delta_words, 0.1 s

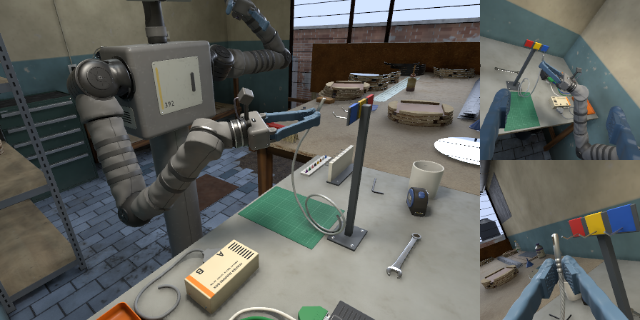R 158 195 635, 97 -10 20, 22 17 -96, 6. L 28 -32 1064, 16 33 -93, -87 -40 -29, 124. Camera 495, -2 42 91, 100 5 0

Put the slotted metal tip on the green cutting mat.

R left 15 down 6 near 3 tipnear 6 ccw 5 tipleft 10 close 6 L right 0
